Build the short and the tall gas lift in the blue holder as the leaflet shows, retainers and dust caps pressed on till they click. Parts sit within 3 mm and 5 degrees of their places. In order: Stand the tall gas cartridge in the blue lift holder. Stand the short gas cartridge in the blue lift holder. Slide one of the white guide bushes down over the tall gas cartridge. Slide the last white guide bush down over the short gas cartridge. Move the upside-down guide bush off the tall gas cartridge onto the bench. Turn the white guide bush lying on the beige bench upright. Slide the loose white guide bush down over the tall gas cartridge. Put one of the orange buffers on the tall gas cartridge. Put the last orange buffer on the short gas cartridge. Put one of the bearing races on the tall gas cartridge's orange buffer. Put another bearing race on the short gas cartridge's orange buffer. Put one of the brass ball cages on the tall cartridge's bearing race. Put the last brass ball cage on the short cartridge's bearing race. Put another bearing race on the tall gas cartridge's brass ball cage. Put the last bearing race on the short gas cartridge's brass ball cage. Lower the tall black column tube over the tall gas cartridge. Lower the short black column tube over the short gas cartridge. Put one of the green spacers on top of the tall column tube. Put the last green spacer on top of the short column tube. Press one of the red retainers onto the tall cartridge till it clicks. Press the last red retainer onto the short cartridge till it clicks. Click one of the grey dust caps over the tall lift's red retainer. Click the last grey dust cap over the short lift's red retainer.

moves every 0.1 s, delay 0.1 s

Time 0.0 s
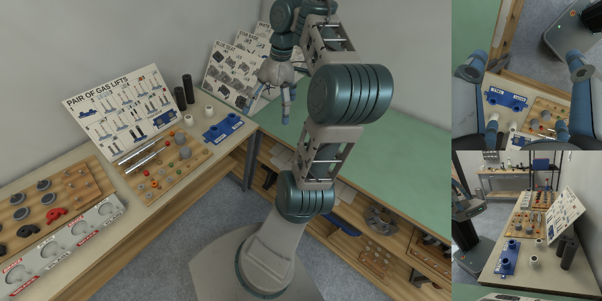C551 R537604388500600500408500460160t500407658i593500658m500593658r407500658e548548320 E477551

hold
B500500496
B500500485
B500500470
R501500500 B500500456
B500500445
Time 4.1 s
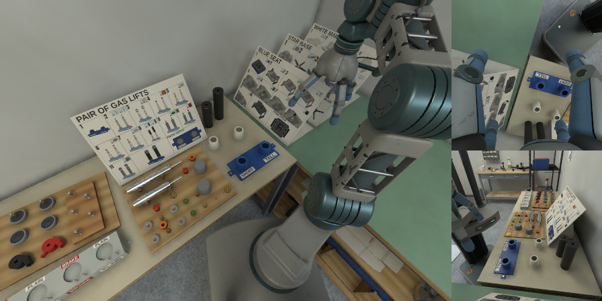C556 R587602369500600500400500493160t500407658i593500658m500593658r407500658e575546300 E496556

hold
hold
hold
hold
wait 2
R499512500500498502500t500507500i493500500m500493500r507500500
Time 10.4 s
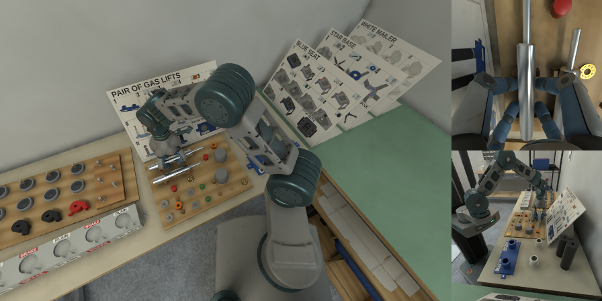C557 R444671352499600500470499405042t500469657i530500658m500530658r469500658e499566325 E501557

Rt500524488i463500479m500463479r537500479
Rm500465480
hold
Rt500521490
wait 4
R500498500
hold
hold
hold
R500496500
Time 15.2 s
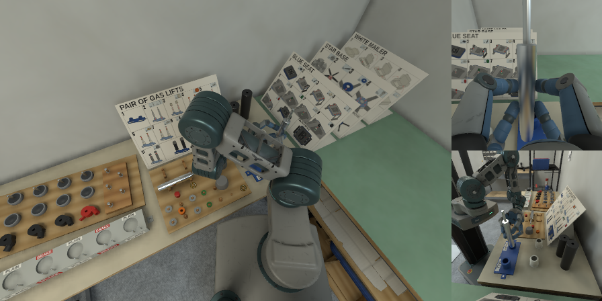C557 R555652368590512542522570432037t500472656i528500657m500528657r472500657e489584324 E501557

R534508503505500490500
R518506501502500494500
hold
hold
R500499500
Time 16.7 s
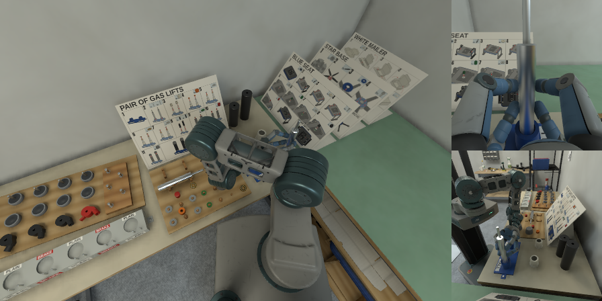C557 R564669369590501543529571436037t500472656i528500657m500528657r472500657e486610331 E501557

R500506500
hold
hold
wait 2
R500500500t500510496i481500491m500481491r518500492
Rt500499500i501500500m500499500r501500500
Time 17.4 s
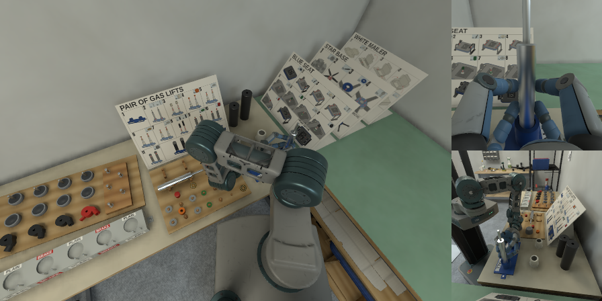C557 R564670369590501543529571436037t500472656i528500657m500528657r472500657e486612331 E501557

Rt500498500i502500500m500502500r498500500
Rt500496500i504500500m500504500r496500500
Rt500492501i509500500m500509500r491500500
Rt500490501i510500500m500510500r490500500
Rt500493501m500507500r493500500
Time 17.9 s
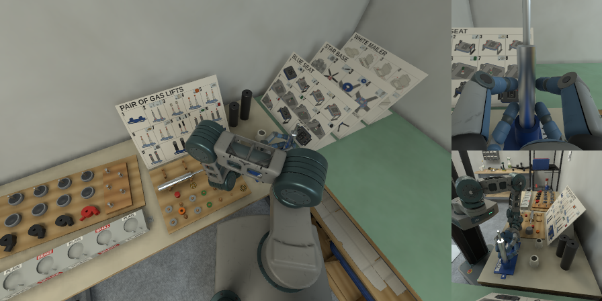C557 R564670369590501543529571436048t500467656i533500657m500533657r467500657e486612331 E501557

Rt500498501i503500500m500503500r497500500
hold
Ri499500500m500499500
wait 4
R500501500
hold
hold
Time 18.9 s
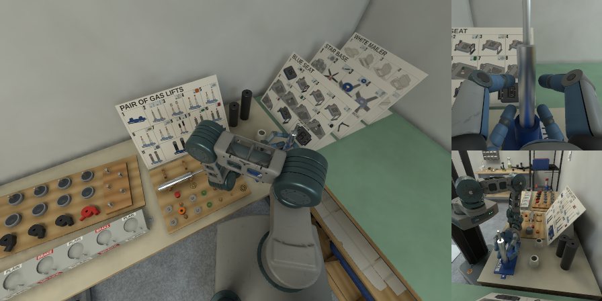C557 R564671369590501543529571436060t500461658i540500657m500539658r460500657e486612331 E501557

hold
R487500494
R473500487499500501500
R462498483498499504500
R459493481496500508500e489466470
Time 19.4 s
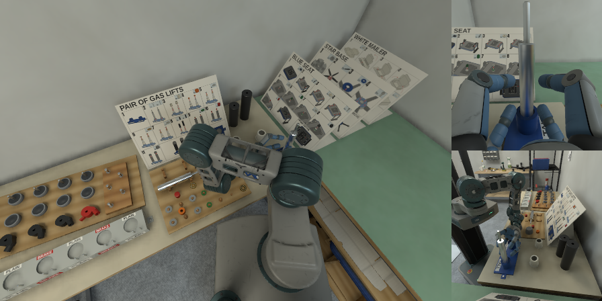C557 R555671365590504544528571435059t500461658i540500657m500539658r460500657e480608323 E501557

R462481482494500512500
R465470484492500515500
R463471486491501517500
R459480488491501517500
R457489490492500517500
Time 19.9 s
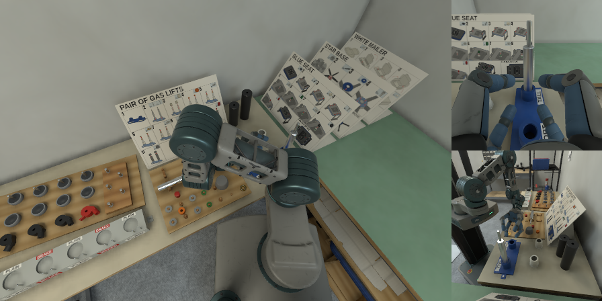C557 R536660357586531542512567427059t500461658i540500657m500539658r460500657e484581313 E501557

R456495490492500517500
R457499490492500517500
R458500491491500517500e522482498
R458501491491500517500
R460502491492500517500
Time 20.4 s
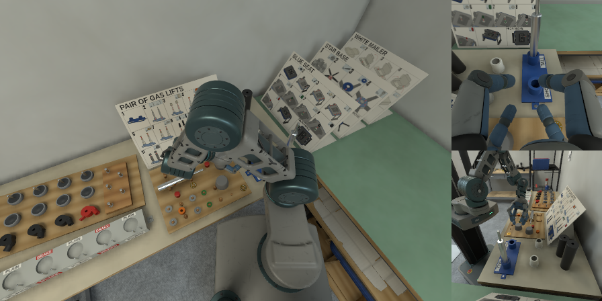C557 R513659351571561535493555417059t500461658i540500657m500539658r460500657e495564310 E501557

R459504491492500517500
R459504492491500517500
R460505492491500518500
R460505492491500518500
R459506491491500518500
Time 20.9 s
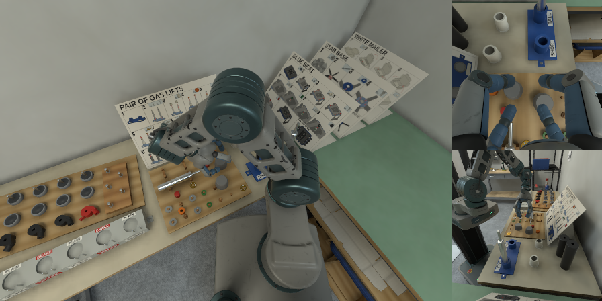C557 R488662346546586523478535409059t500461658i540500657m500539658r460500657e505558311 E501557

R457506491491500518500
R456508491491500518500
R455509491491500518500
R454512491491500518500
R454514491492500518500
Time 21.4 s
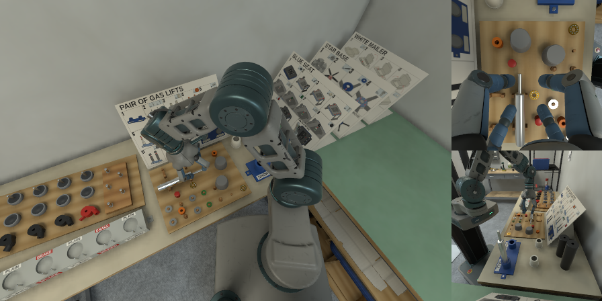C557 R464667340517598508471513405059t500461658i540500657m500539658r460500657e506559315 E501557

R462517492493500515500
R474517494494500512500
R486512497e499510506
Re503505502
hold
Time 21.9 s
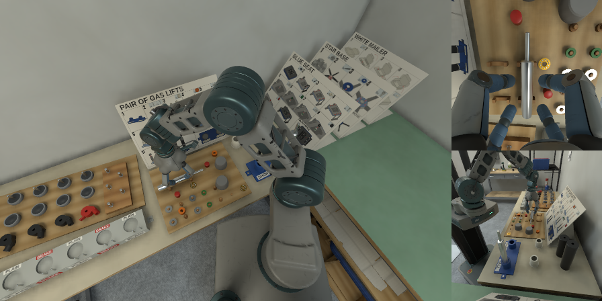C557 R451673337501600501470501405059t500461658i540500657m500539658r460500657e504563318 E501557

hold
hold
R501511500
R501522500499500501500
R500526500
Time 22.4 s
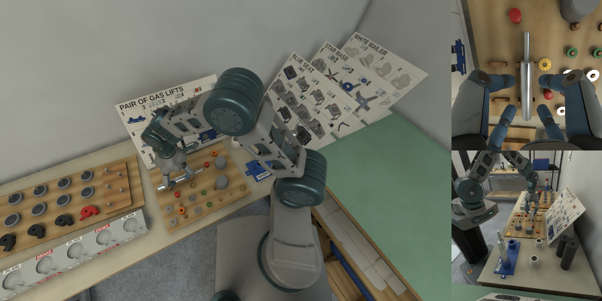C557 R451676337500600500470500405059t500461658i540500657m500539658r460500657e503563319 E501557

R501524500
R500520499
R500515500
R500508500
hold
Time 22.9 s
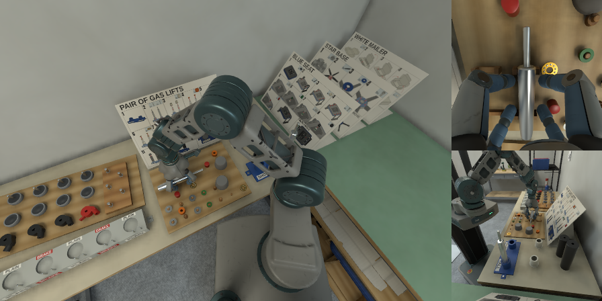C557 R451687337500600499470499405059t500461658i540500657m500539658r460500657e499569321 E501557

hold
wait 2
Rt500506500i496500500m500495500r504500500
hold
Rt500506500i496500500m500495500r504500500
Rt500506500i496500500m500495500r504500500
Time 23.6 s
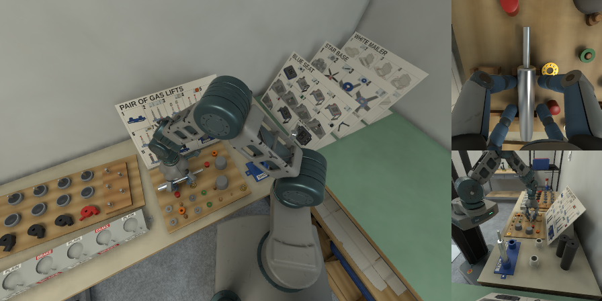C557 R451687337499600500470499405050t500466658i536500657m500535657r463500657e498569321 E501557

Rt500506500i496500500m500495500r504500500
Rt500501499i496500500m500495500r504500500
Rt500500499i496500500m500495500r504500500
Ri496500500m500500499r504500500
Ri495500500m500501500r499500500
Rt500509496i488500495m500486494r512500495
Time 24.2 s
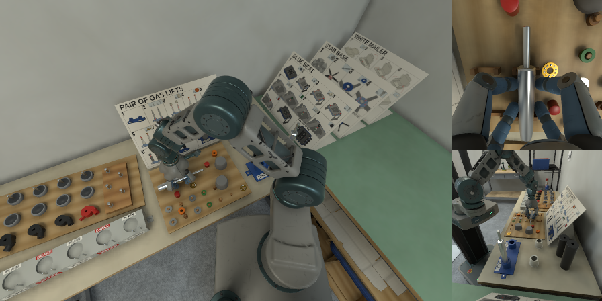C557 R451687337499600499470499405043t500468658i531500657m500531658r468500657e498569321 E501557

Rt500518492i475500488m500471487r526500488
Rt500525488i465500480m500462479r537500480
Rm500465480r535500481
Ri467500481
Rr533500481
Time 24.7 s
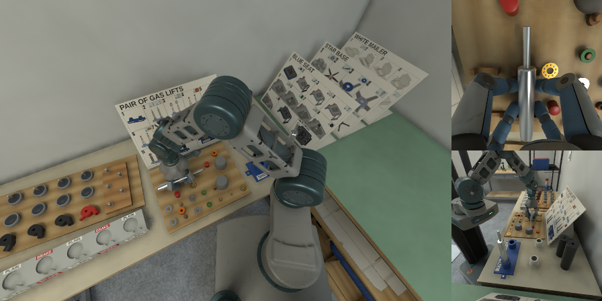C557 R451687337499600499470499405037t500472656i528500657m500527657r471500656e498569321 E501557

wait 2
R500486500
R501473500501500498500
R505462501504500494500
R509458502508499488500
R516460503509498485500
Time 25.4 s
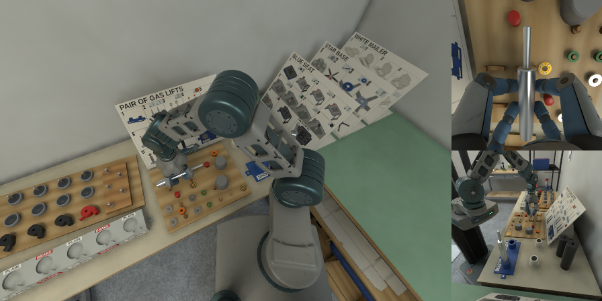C557 R454673338508600505471508405037t500472656i528500657m500527657r471500656e501563316 E501557

R523466503510498484500
R530473504510499484500
R532477504510499484500
R533482505510498484500
R534486506510498483500
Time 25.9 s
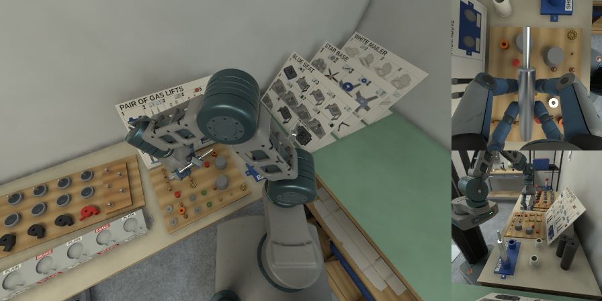C557 R469659341534591523479531407037t500472656i528500656m500528657r471500656e501558309 E501557

R534489506510498483500
R534491505510498483500
R535493505511498484500
R535495506511499484500
R535496506511499483500
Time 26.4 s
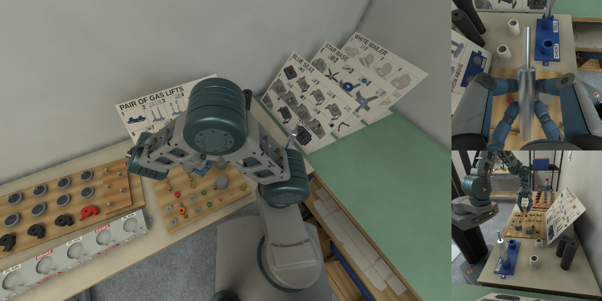C557 R486655344555575538492550413037t500472656i528500656m500528657r471500656e496559305 E501557

R535496506510498483500
R536497506510498483500
R536497506510498484500e485518493
R536498507510498484500
R538498507510498484500
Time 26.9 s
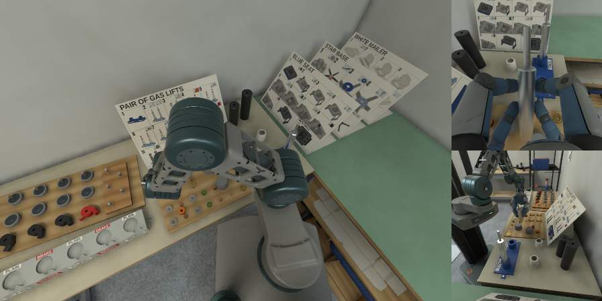C557 R507653348573545552513565425037t500472656i528500656m500528657r471500656e486567300 E501557

R539499507510499484500t500521490i467500480
R540500506510499484500
R542501507510498484500
R542503507509498485500
R536508506507499488500
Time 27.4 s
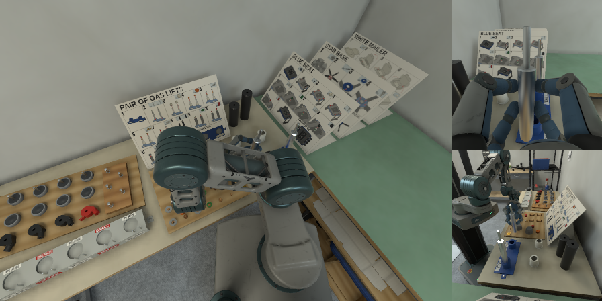C557 R529653353579512560536571439037t500472656i528500656m500528657r471500656e477583297 E501557

R527511505505499491500e494537499
R514508503503500495500e498524500
R504502500501500498500
hold
hold
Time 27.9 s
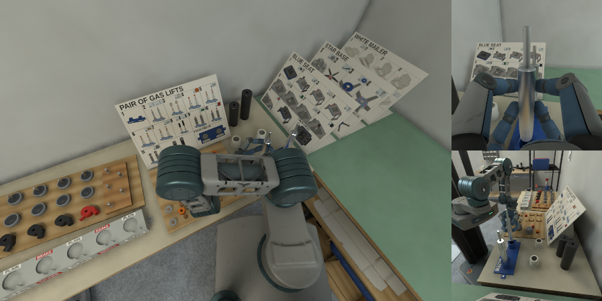C557 R536655354579501561543570443037t500472656i528500656m500528657r471500656e476593297 E501557

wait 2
R500500500
Re482499503
hold
R500501500e470502504
R500508500
R497514498499501500500e479513503
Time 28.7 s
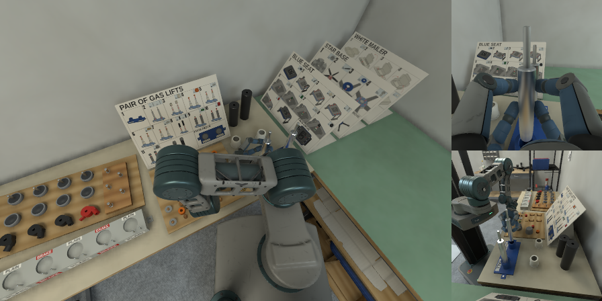C557 R536656354579502561542570443037t500472656i528500656m500528657r471500656e470594297 E501557

R501514499e489513503
R501513500500500501500e491513501
R499516500e493516500
R500519500e492520501
R501520500
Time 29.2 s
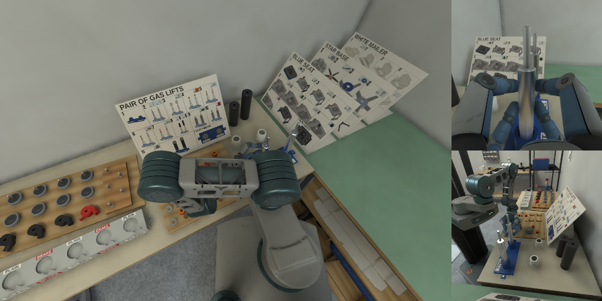C557 R536664354579502561542570443037t500472656i528500656m500528657r471500656e464601298 E501557

R499518500
R500509500m499466480
Rm499466480
R500500500m499466480
Rm499466480
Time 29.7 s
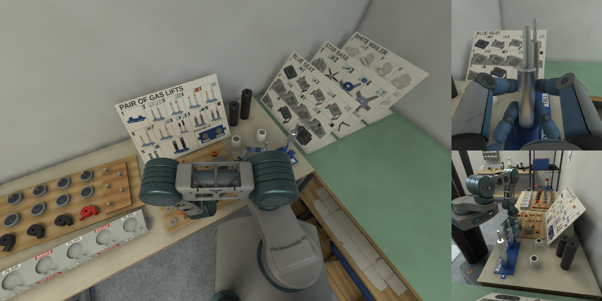C557 R536670354579502561542571443037t500472656i528500656m500528657r471500656e462608298 E501557

Rt500520491i468500481m499467482r532500482
Rt500510497i484500493m499483493r516500493
Rt500499500i501500500m500501500r499500500
Rt500498500i502500500m500502500r498500500
Rt500496500i504500500m500504500r496500500
Rt500492500i508500500m500509500r492500500
Rt500490501i510500501m500511500r491500501
Ri507500501m500508500
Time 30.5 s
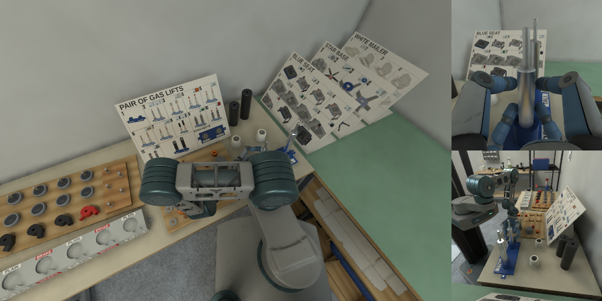C557 R536670354579502561542571443051t500465656i535500657m500535657r464500657e462608298 E501557

Rt500498500m500503500r498500500
Rt500501500
Rr501500500
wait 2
R489500491i498500499m500499500r501500500
R477500482t500503499i493500498m500494498r506500498
R470497478501503503500t500499500i499500500m500500501r500500501
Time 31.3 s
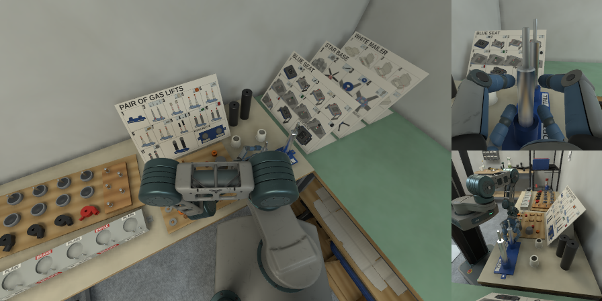C557 R533670351579502561542570443060t500461657i539500657m500539657r461500657e460607293 E501557

R471494479502507507500t500502499i496500499m500496499r504500499
R475487482503510511500t500499501i503500501m500502501r498500501
R479478485504511513500
R485472490504512513500
R489469493504512513500
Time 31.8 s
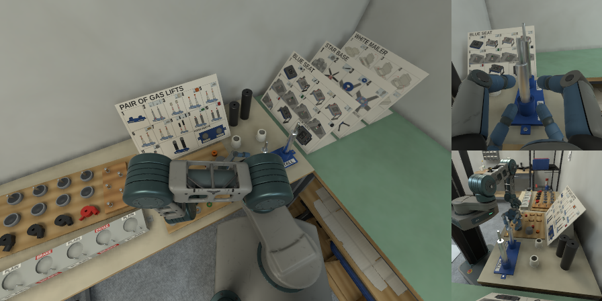C557 R520665342585512551524577442057t500461657i537500657m500538657r463500657e461592294 E501557

R493469496504512514500
R495469497504513514500
R497469499504513513500
R498469500505512513500
R499470501505512513500
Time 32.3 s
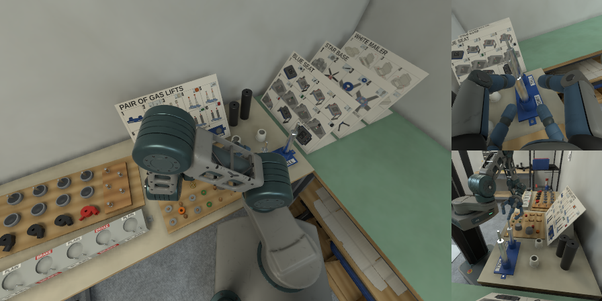C557 R516648339588535531486583446058t500461658i538500657m500539657r462500657e479563302 E501557

R500471504504512513500
R499473509504512513500
R498477514504512513500
R498487521505512513500
R499496526505512512500
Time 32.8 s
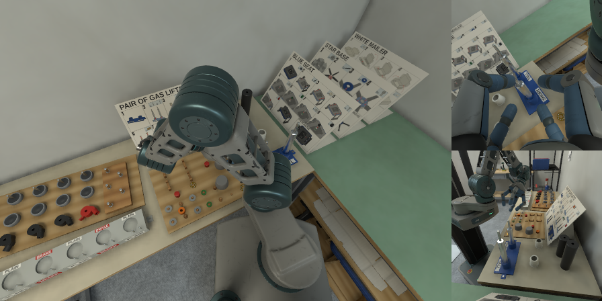C557 R514635343581556515454578458059t500461658i538500657m500539657r462500657e495553309 E501557

R500504527504512513500
R500509526504512513500
R500512525505512514500
R499514524505512514500
R500515523504511514500
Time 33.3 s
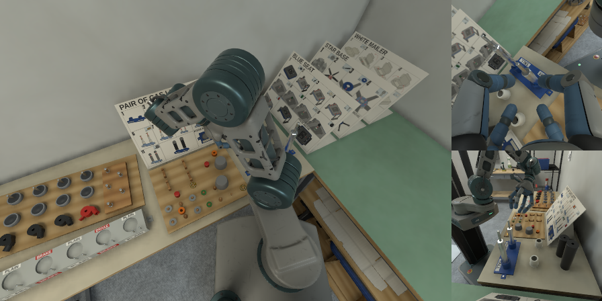C557 R513638355570572504431568475059t500461658i538500657m500539657r462500657e502553316 E501557

R500516522504511515500
R500516522504511515500e531498513
R500517522505512515500
R501518522504512515500
R500518521504512516500
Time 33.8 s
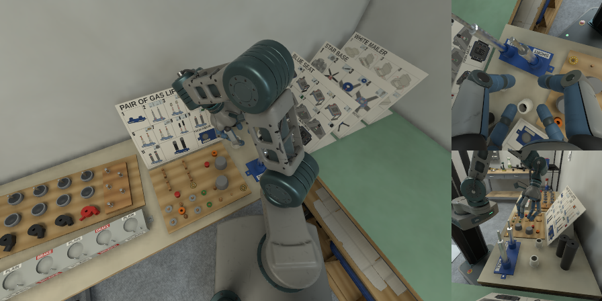C557 R512649368548588497412548498059t500461658i538500657m500539657r462500657e517554326 E501557

R500519522504511516500
R501520522504511516500
R500521522504512515500
R500523522505512515500
R500525522505512516500
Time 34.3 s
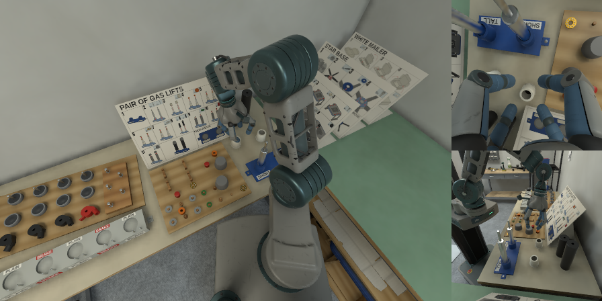C557 R512660379523597495405523521059t500461658i538500657m500539657r462500657e527555333 E501557

R500526520504512515500
R500524516503510513500
R500520510503507510500
R501512504502504506500
hold
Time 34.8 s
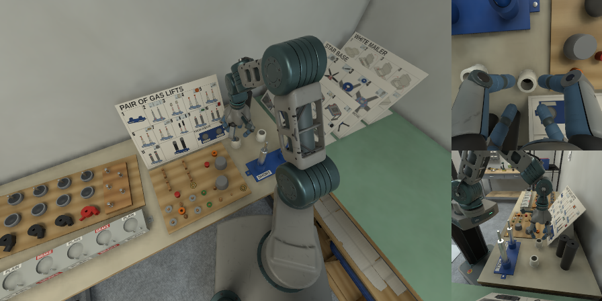C557 R511672388501600499408501538059t500461658i538500657m500539657r462500657e533559340 E501557

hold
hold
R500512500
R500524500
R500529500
